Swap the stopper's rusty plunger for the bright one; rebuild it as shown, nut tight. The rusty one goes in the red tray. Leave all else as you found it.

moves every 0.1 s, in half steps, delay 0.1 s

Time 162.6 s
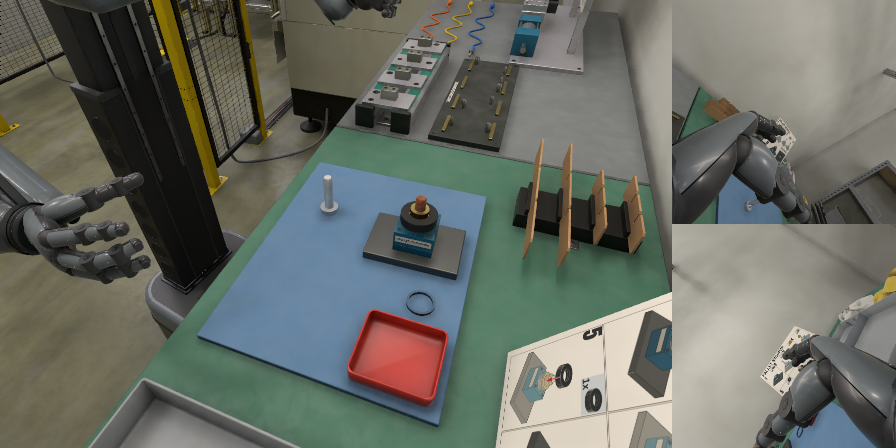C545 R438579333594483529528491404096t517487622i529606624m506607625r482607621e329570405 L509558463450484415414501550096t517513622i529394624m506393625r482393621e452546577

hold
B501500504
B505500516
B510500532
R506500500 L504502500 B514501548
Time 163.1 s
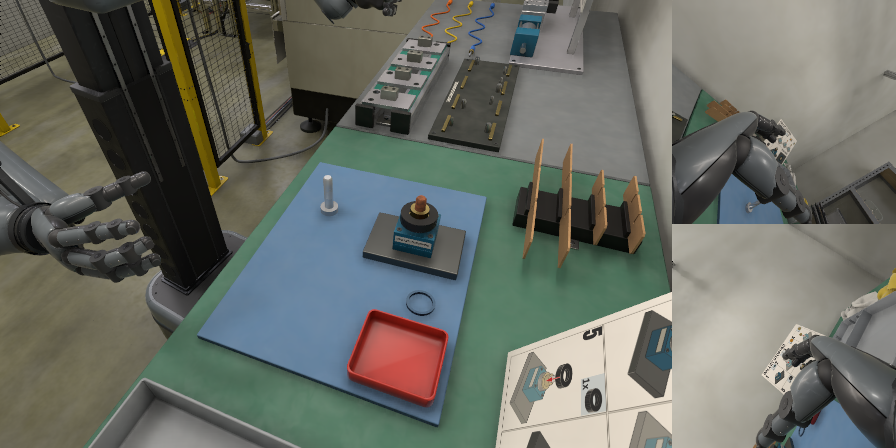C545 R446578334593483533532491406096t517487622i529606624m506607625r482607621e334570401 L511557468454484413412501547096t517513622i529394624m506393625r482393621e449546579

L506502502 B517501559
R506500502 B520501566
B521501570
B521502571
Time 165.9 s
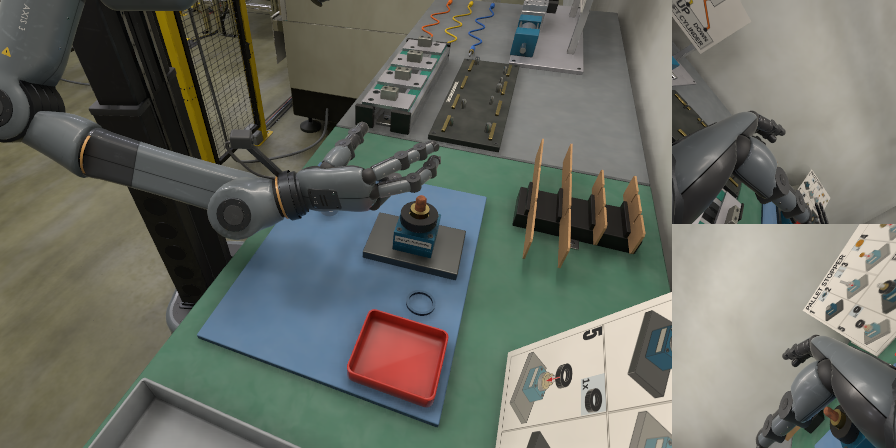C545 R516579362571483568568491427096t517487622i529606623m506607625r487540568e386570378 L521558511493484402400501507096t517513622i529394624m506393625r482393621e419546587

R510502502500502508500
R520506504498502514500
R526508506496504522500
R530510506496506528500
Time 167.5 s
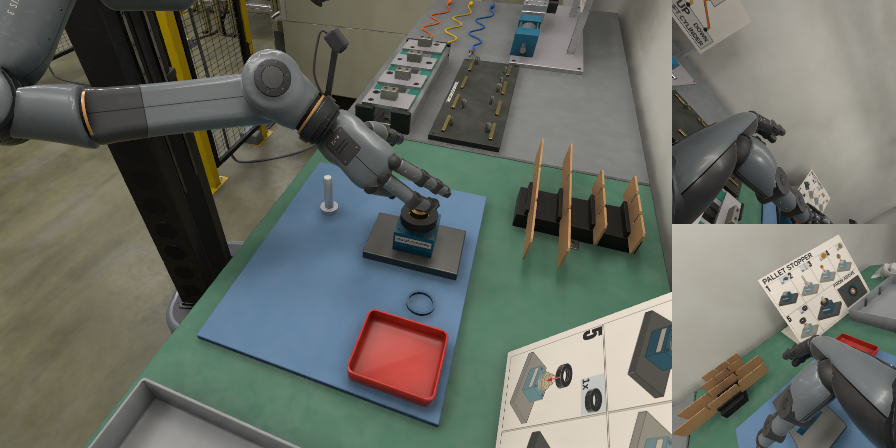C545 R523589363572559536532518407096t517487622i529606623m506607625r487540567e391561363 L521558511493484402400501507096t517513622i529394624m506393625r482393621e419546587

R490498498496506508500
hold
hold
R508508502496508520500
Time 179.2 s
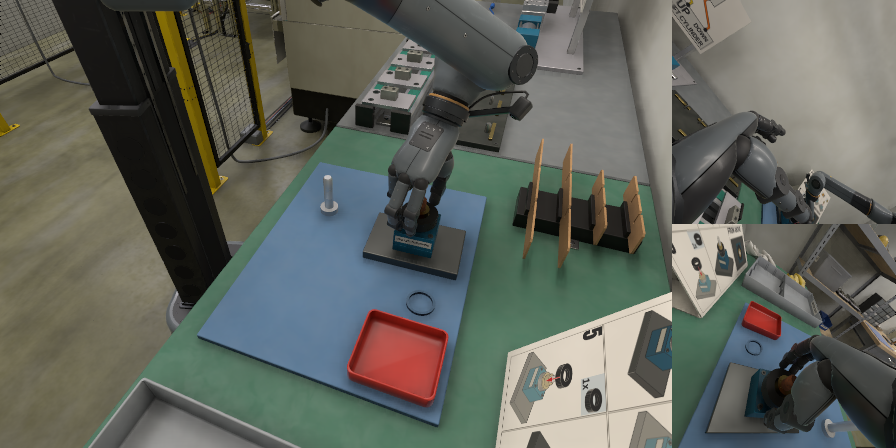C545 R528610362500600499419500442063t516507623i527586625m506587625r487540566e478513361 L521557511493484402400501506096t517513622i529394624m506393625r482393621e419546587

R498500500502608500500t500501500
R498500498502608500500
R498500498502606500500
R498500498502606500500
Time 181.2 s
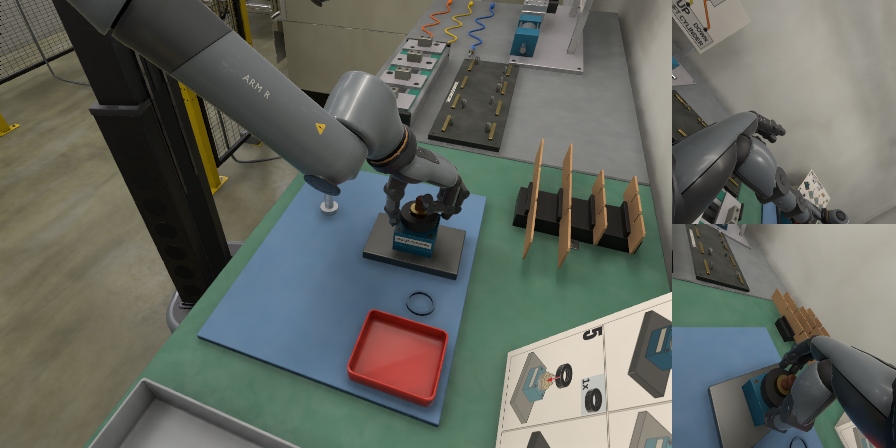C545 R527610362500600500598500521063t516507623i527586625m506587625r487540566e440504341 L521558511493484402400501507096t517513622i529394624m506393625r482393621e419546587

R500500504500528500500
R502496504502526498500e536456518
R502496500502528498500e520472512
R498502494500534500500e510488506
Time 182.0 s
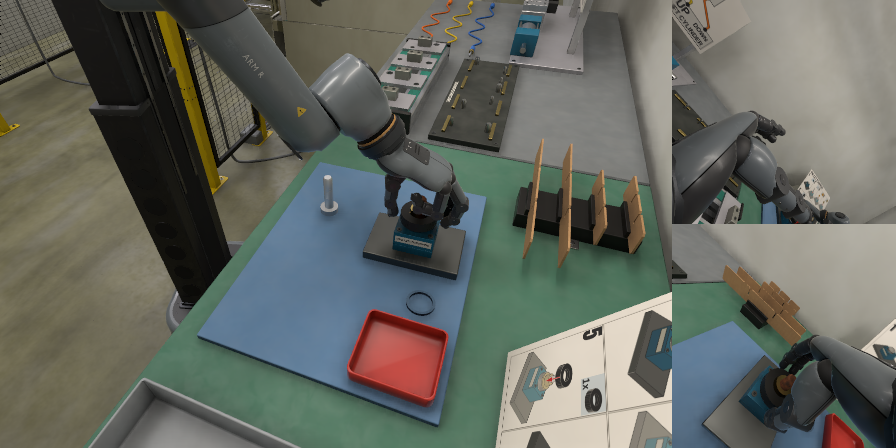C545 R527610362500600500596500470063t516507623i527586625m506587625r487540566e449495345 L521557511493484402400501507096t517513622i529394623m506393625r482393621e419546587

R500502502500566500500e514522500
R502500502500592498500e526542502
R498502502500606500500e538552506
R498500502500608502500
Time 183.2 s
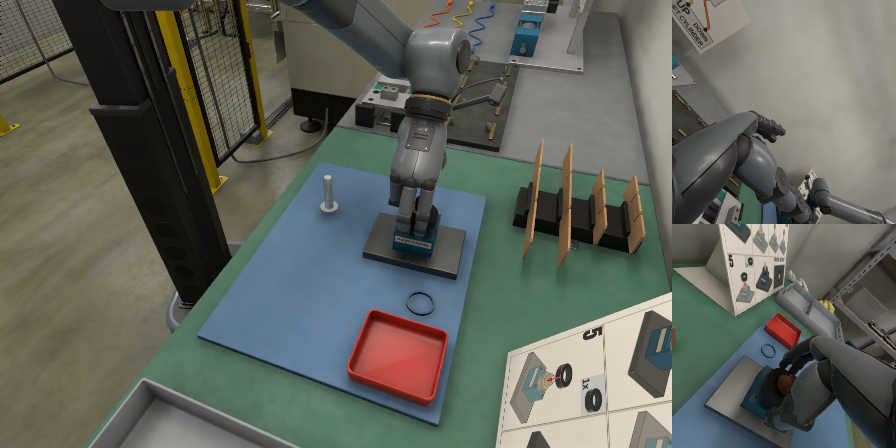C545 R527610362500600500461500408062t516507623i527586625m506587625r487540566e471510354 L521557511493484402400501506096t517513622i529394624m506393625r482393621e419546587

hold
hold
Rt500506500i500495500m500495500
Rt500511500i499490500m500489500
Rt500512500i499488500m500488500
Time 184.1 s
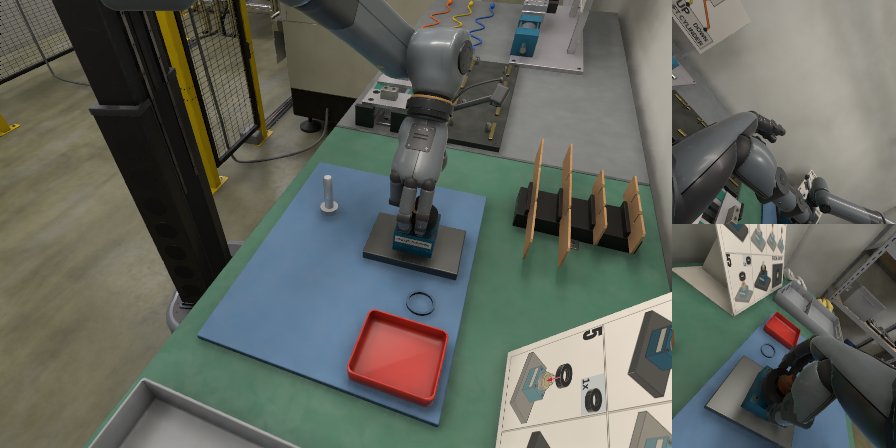C545 R527610362500600500461500408050t517515623i527581625m506581624r487540565e471510354 L521557511493484402400501507096t517513622i529394624m506393625r482393621e419546587

R498500498500474500500t503531493i499483497m500484496r500500497
R498498498500448500500r500500497
R498498498500420500500r500500497
R498500498500402500500r500500497
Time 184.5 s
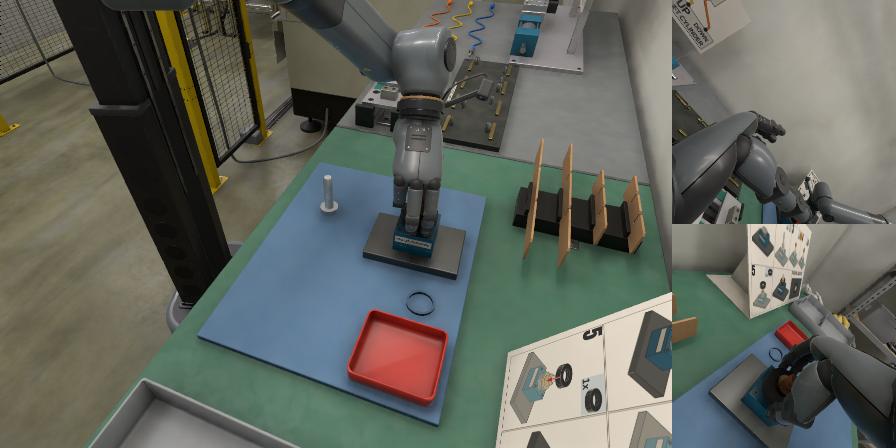C545 R527610362500600500498500400049t516514624i527580624m506580624r487540561e466507351 L521558511493484402400501507096t517513622i529394623m506393625r482393621e419546587

R498500498498396500500e436478467
R498498498500394498500m500486497r500501498
R500498498500394498500
R500500498500394498500e432482479
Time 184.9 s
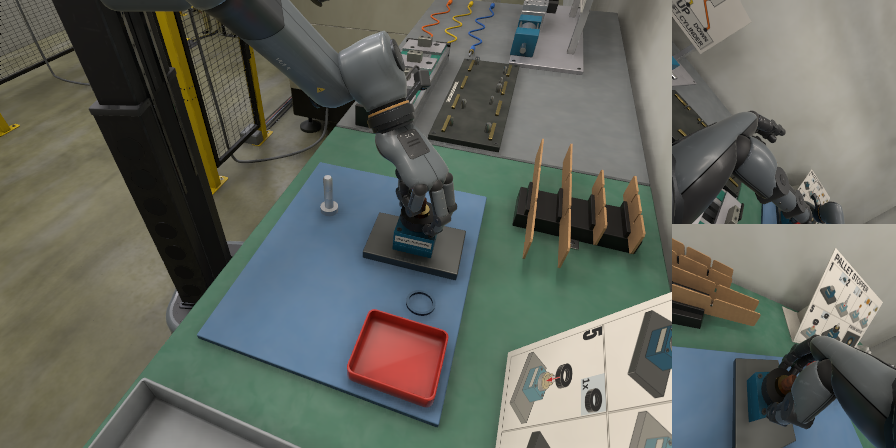C545 R527610362499600500569500428049t516514624i527579624m506579624r487541558e451503344 L521557511493484402400501507096t517513622i529394624m506393625r482393621e419546587

R500498496500394500500r500501499
R500498496500394500500
R502498498500394498500
R500498498502394498500
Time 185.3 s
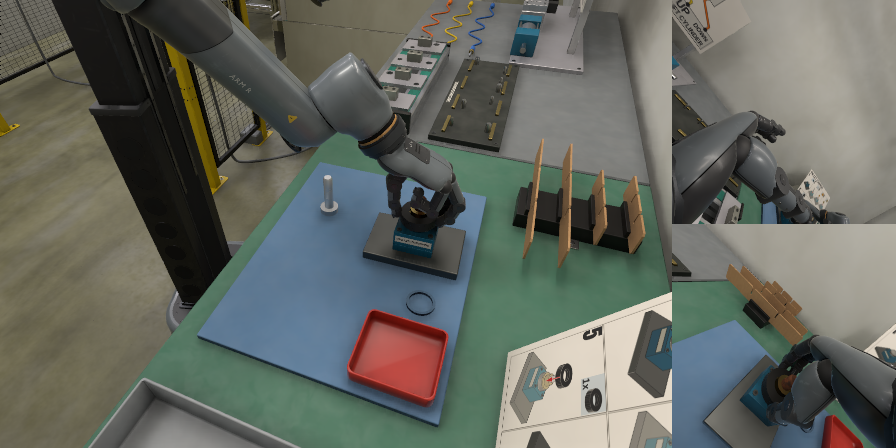C545 R527610362500600499600500500049t516514624i527579624m506579624r487542557e441501341 L521557511493484402400501507096t517513622i529394624m506393625r482393621e419546587

R500498496502394500500
R500498496500396500500
R502498498500396500500
R502498498502394500500
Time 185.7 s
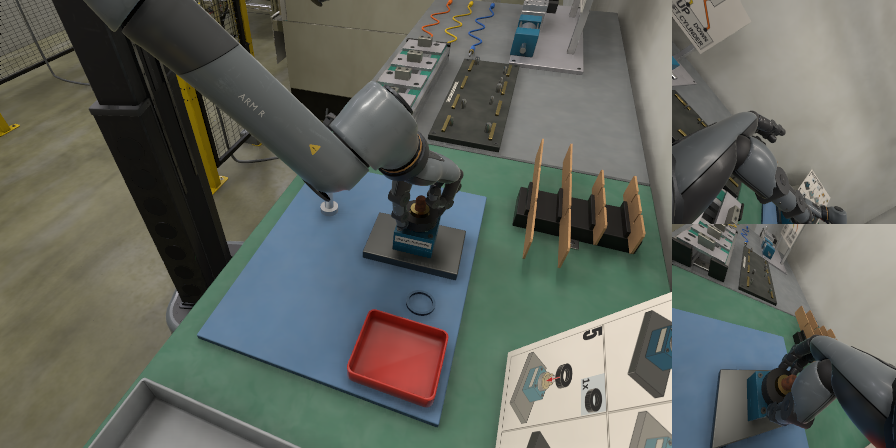C545 R527610362500600499570501571049t516515624i527580624m506580625r487542557e445506342 L521558511493484402400501506096t517513622i529394623m506393625r482393621e419546587

R502498498502394502500
R502500500500394502500
R502498500500394500500
R502498500500396500500
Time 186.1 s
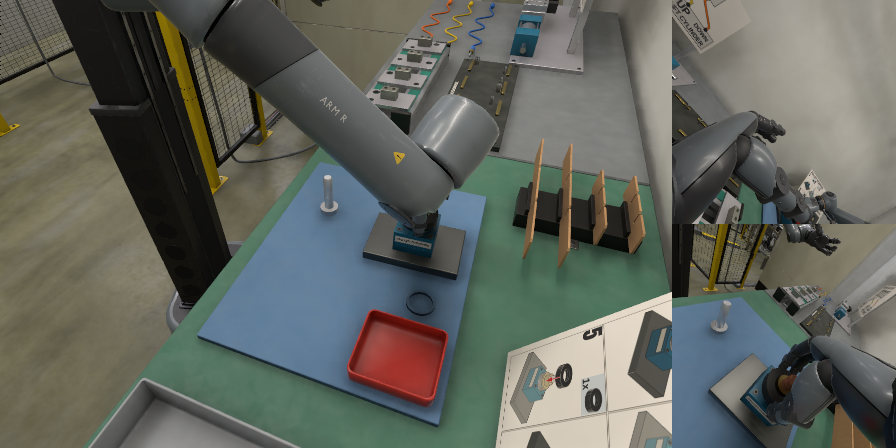C545 R527610362500600500498500600049t516515624i527580624m506580625r487542557e460514347 L521558511493484402400501506096t517513622i529394624m506393625r482393621e419546587

R502500500500396502500
R502498500498396502500
R502498502498394500500e567506553
R502500502498394500500
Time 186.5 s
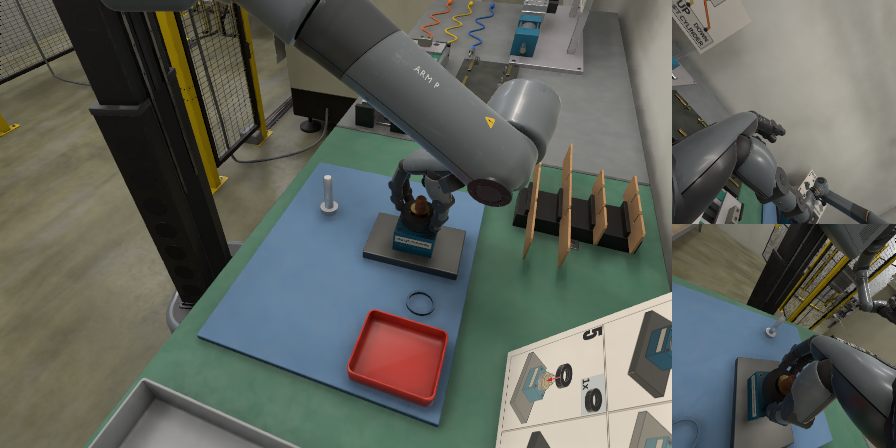C545 R527610362501600500427500568049t516515624i527580624m506580625r487542557e475518358 L521558511493484402400501506096t517513622i529394624m506393625r482393621e419546587

R502498502498394502500
R500498502498394502500
R500500502498394500500
R500500502498396500500
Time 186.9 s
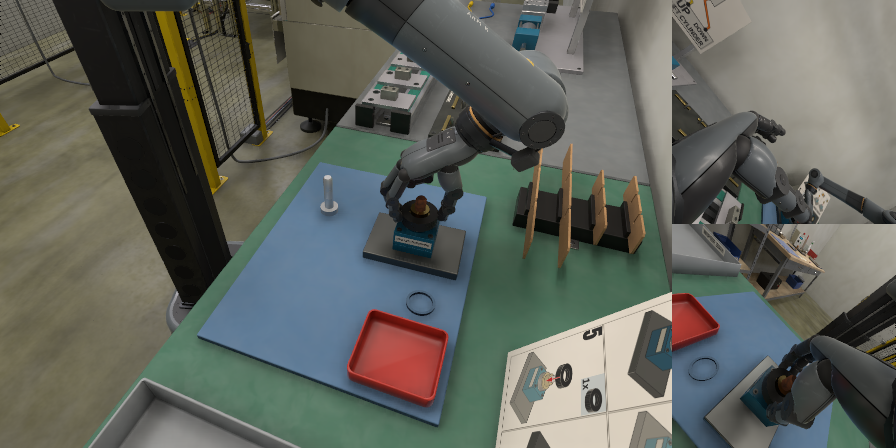C545 R528610362500600500400500495049t516515624i527580624m506580625r487542557e482513365 L521558511493484402400501507096t517513622i529394624m506393625r482393621e419546587

R500498500498396500500
R500498500500396500500
R500500500500396500500
R500500500498396500500
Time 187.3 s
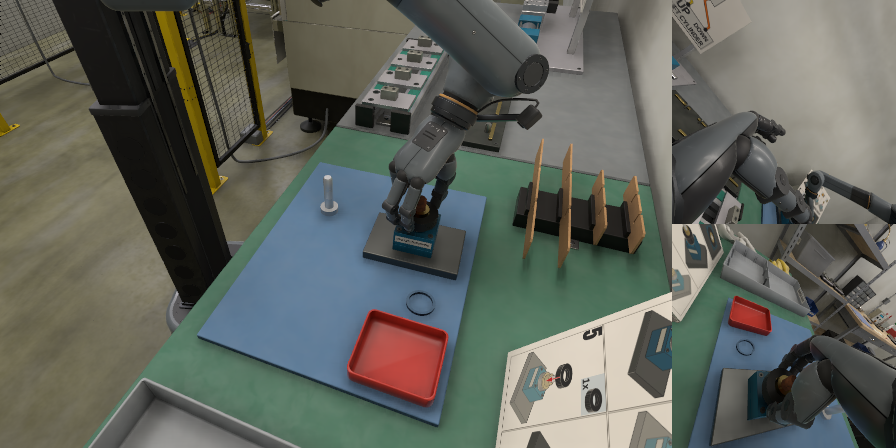C545 R528610362500600501434500425049t516515624i527580624m506580625r487542557e482504365 L521558511493484402400501507096t517513622i529394624m506393625r482393621e419546587

R498498500498396500500e468466472
R498498498500396500500
R500500498500396500500e450480459
R500500498498396498500
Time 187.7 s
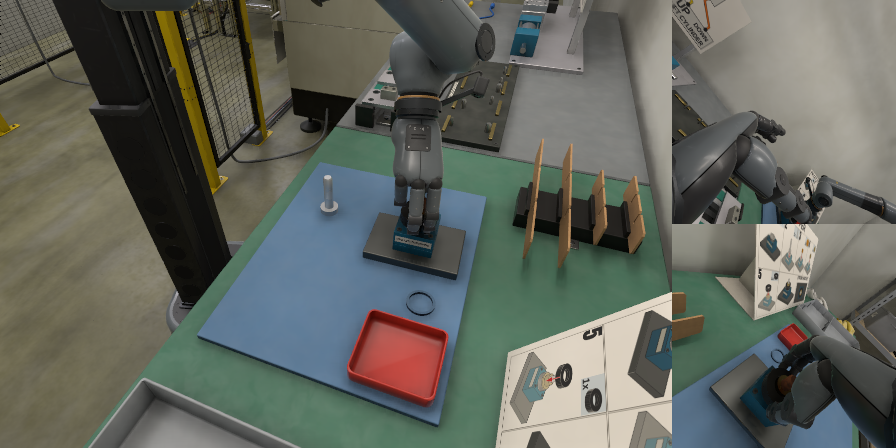C545 R527610362499600500507501400049t516515624i527580624m506580625r487542557e473497358 L521558511493484402400501507096t517513622i529394623m506393625r482393621e419546587

R500498498500396498500e432490453
R500498498500404500500
R500500498500420498500
R500500498500440498500e448502473
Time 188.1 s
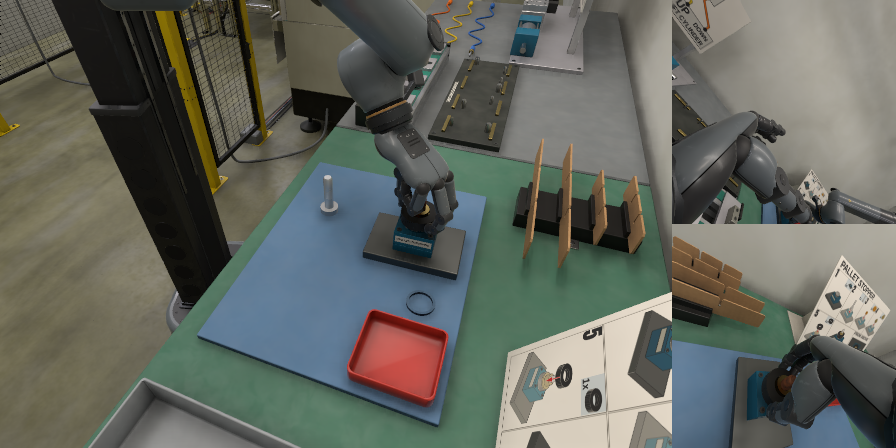C545 R527610362499600500571500430049t516515624i527580624m506580625r487542557e460494350 L521557511493484402400501507096t517513622i529394624m506393625r482393621e419546587

R502498498500462500500
R502498496500478500500
hold
hold
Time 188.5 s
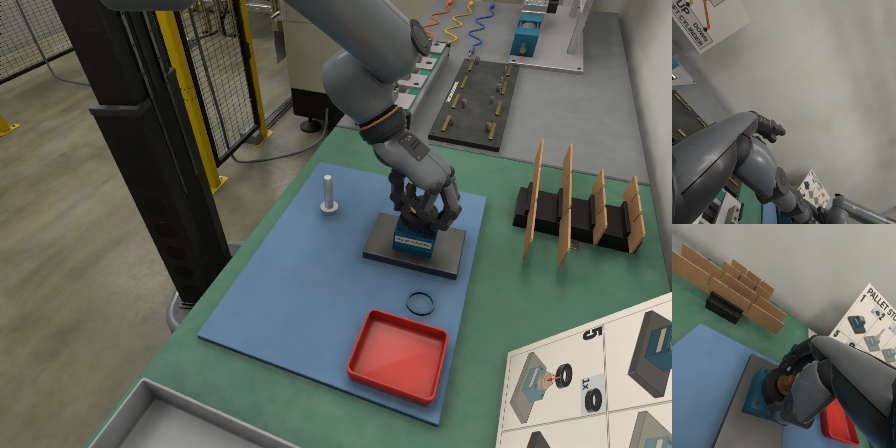C545 R527610362499600500584501446049t517514624i527580624m506580625r487542557e455495347 L521557511493484402400501507096t517513622i529394624m506393625r482393621e419546587

Rt502525495i499487499m500488497r500501499
R502500498500504498500t500510499i500495500m500495499
R502500498500510498500t500499500i500501500m500501500r500499500
R500500498500520500500t500499500r500499501
R500500498500544500500t500499500i500502500m500502500
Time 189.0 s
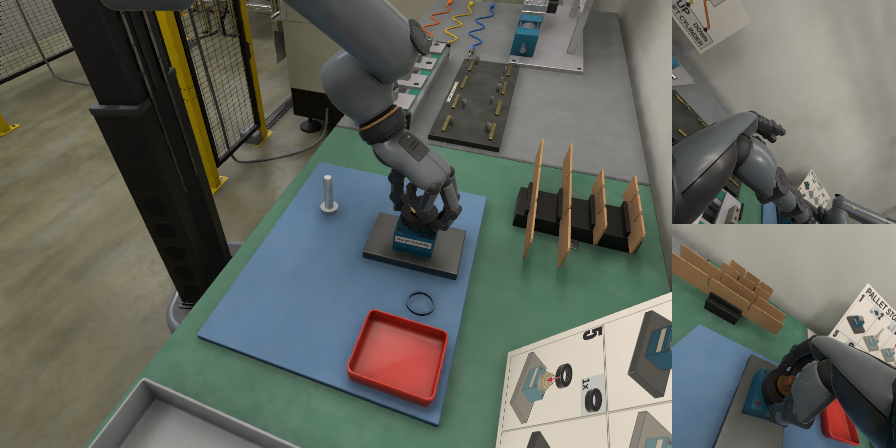C545 R527610362500600500581500441052t516512624i527581625m506581625r487542557e456495347 L521557511493484402400501507096t517513622i529394624m506393625r482393621e419546587

R502500500500570500500t501499500i500502500m500502500
R502500500500590500500t501496500i500505500m500505500r500500501
R502500500500602500500t501494500i500505500r500499505
R500502500500608500500i500502500r500499505
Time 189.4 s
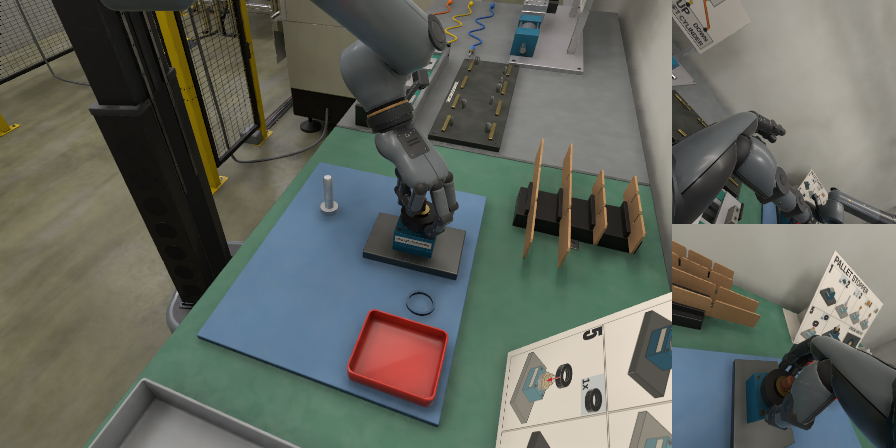C545 R528609362500600500538500408060t517509624i527585625m506584625r487542558e466500352 L521557511493484402400501506096t517513622i529394623m506393625r482393621e419546587

R500502502500610500500t500499500r500499506
R498500502502610502500t500501500r500499505e548538534
R498500500502610502500t500502500
R500500500500608500500
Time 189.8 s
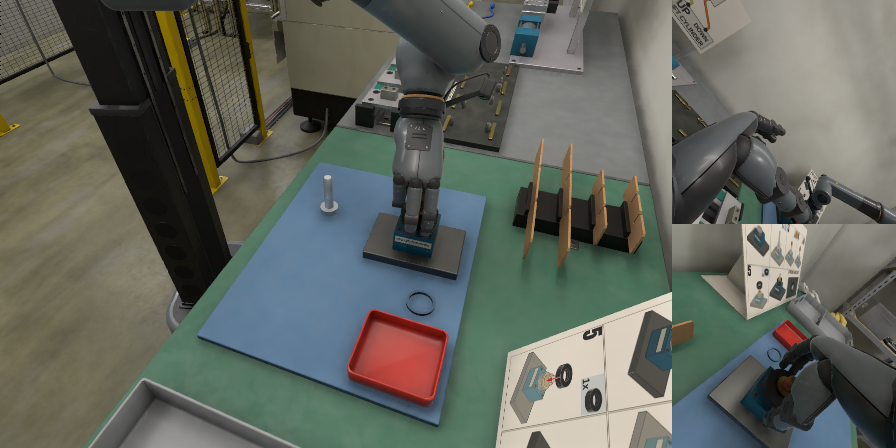C545 R528609362500600500458500409063t517506624i527586625m506586625r487540565e476508359 L521558511493484402400501506096t517513622i529394624m506393625r482393621e419546587

R500500500500608500500
R500500500502608500500
R500502498502608500500
R498502498502608500500
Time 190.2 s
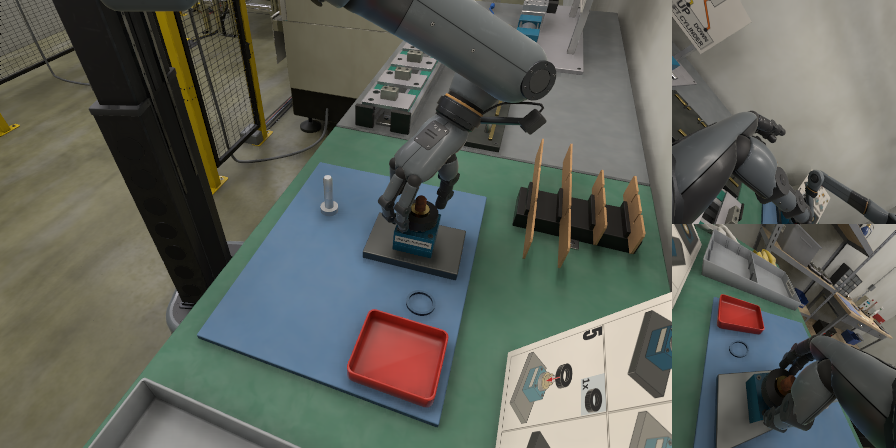C545 R528609362500600500405500470062t517507624i527586625m506586625r487540566e479518362 L521558511493484402400501506096t517513622i529394624m506393625r482393621e419546587

R498500498502606500500
R498500498500606500500
R498500498500608500500
R498500498502608498500e452508458
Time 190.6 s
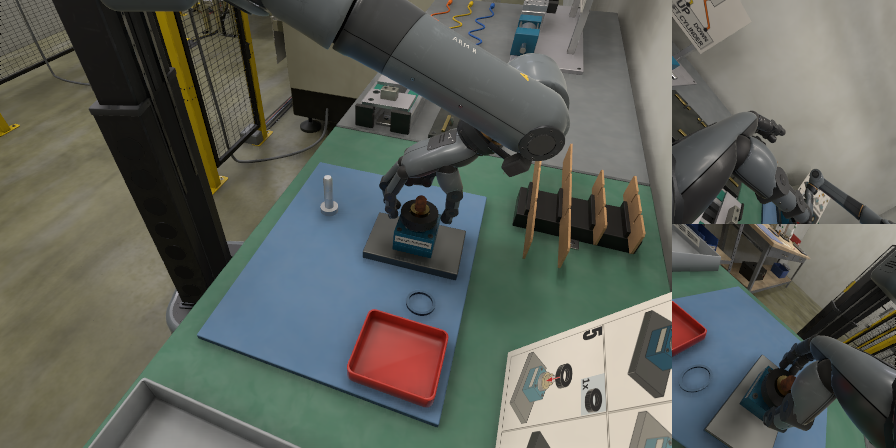C545 R527610362499600499413500549062t517507624i527586625m506586625r487540566e474525358 L521558511493484402400501507096t517513622i529394624m506393625r482393621e419546587

R498500496502608498500
R498500498500608498500
R498500498500608498500
R500498500502606498500
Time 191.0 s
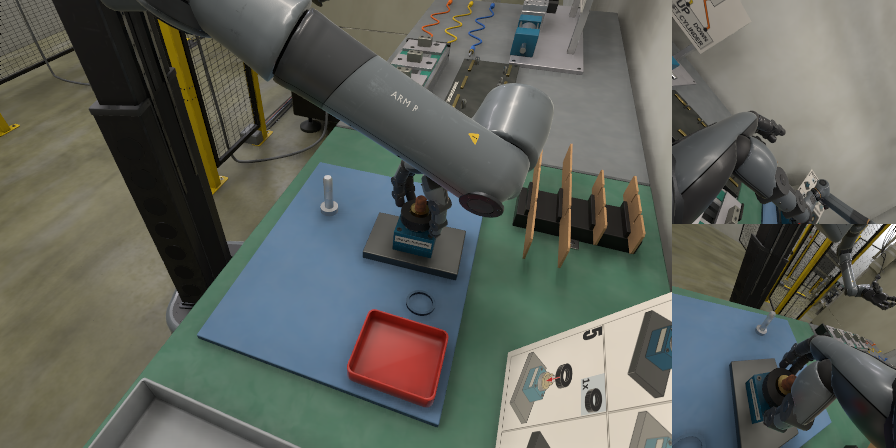C545 R527610362499600499476501597062t517507624i527586625m506586625r487540566e459523347 L521558511493484402400501507096t517513622i529394624m506393625r482393621e419546587

R498498500502608498500e414462459
R498498500500608498500
R498500502500608498500
R498500502500608498500
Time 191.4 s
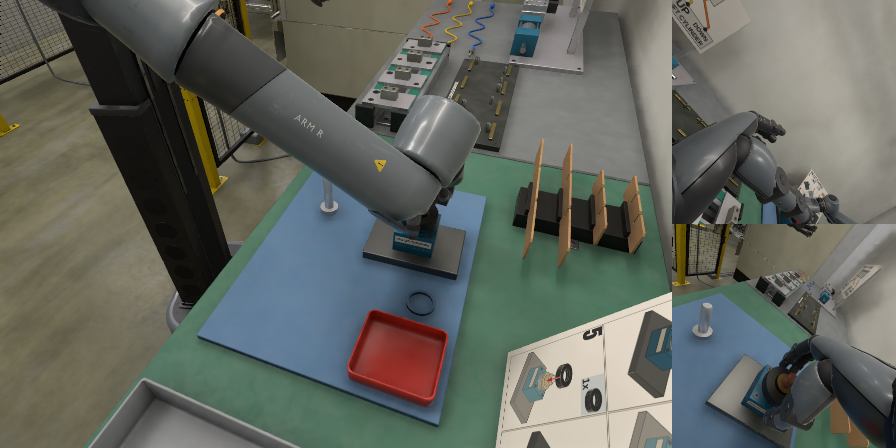C545 R527610361499600500554501584062t517507624i527586625m506586625r487540566e442515341 L521557511493484402400501507096t517513622i529394624m506393625r482393621e419546587

R498500502500602498500
R500498504498574496500
R500498504498544496500
R500498504500528498500
